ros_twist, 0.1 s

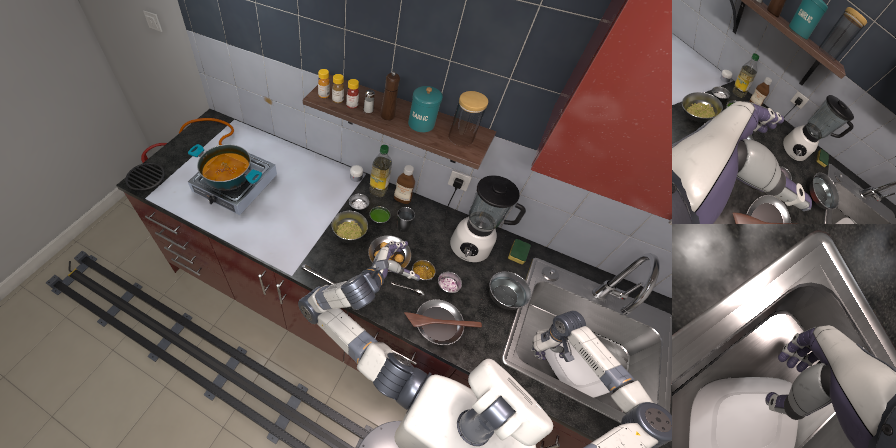R 555 -194 847, 20 -59 -79, -31 72 -62, 45, tips 15 17 125, 21 77 125, 4 77 125, -13 77 121, -28 79 109. L 335 351 1271, 67 -64 -38, -68 -74 4, 96, tips 15 12 123, 21 -106 124, 4 -106 125, -13 -107 122, -28 -104 102. Base. Camera -296 178 2275, 49 34 -80, 58 -81 1

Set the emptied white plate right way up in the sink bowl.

right_twist: {linear: {x: -0.013, y: 0.013, z: 0.234}, angular: {x: 0.10, y: -0.04, z: 0.27}}
right_gripper: {position: 0.054}
right_thumb: {thumb_x: 0.000, thumb_y: -0.018, thumb_z: 0.000}
right_index: {index_x: 0.000, index_y: 0.016, index_z: 0.000}
right_middle: {middle_x: 0.000, middle_y: 0.013, middle_z: 0.000}
right_ring: {ring_x: 0.000, ring_y: 0.013, ring_z: 0.000}
right_little: {little_x: 0.000, little_y: 0.014, little_z: 0.000}
left_twist: {linear: {x: 0.000, y: 0.000, z: 0.000}, angular: {x: 0.00, y: 0.00, z: 0.00}}
left_gripper: {position: 0.096}
left_thumb: {thumb_x: 0.000, thumb_y: 0.000, thumb_z: 0.000}
left_index: {index_x: 0.000, index_y: 0.000, index_z: 0.000}
left_middle: {middle_x: 0.000, middle_y: 0.000, middle_z: 0.000}
left_ring: {ring_x: 0.000, ring_y: 0.000, ring_z: 0.000}
left_little: {little_x: 0.000, little_y: 0.000, little_z: 0.000}
cmd_vel: {linear: {x: 0.000, y: 0.000}, angular: {z: 0.00}}
